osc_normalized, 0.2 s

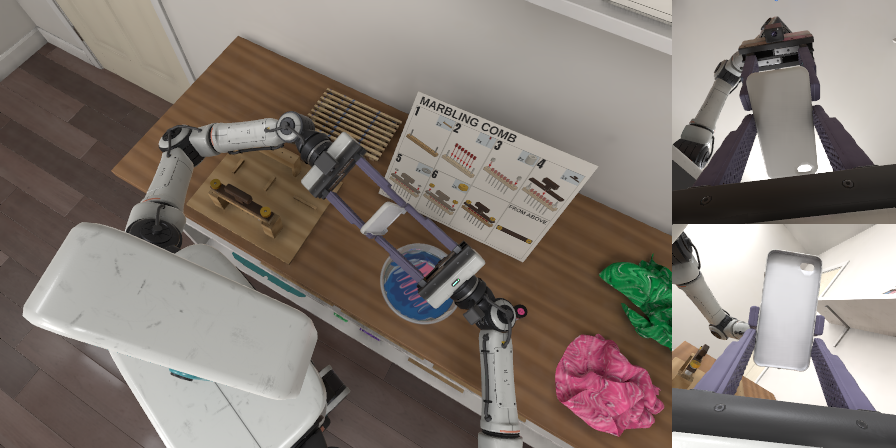R 422 -8 301, -16 94 30, 87 0 49, 69. L 407 12 328, 0 -100 0, 87 0 50, 69. Base. Camera 145 -154 993, 26 29 -92, 75 -66 0

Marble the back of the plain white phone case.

[0.000, 0.000, 0.000, 0.000, 0.000, 0.000, -0.04, 0.000, 0.000, 0.000, 0.000, 0.000, 0.000, -0.38, 0.000, 0.000, 0.000]
